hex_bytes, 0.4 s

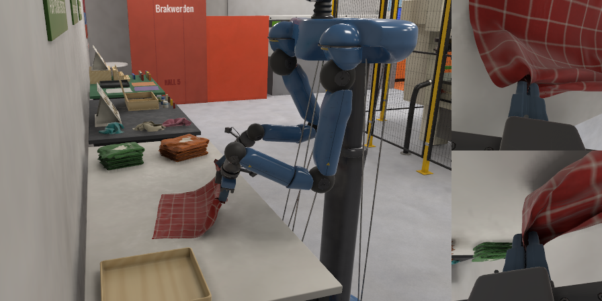R -28 647 1791, -70 70 17, -24 0 -97, 6. L -12 662 1459, -19 91 37, 1 -37 93, 2. Base. Camera 800, 0 31 95, 100 0 0

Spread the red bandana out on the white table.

A6076783A8228DB825EC665479895D8687637BCFBC800800800
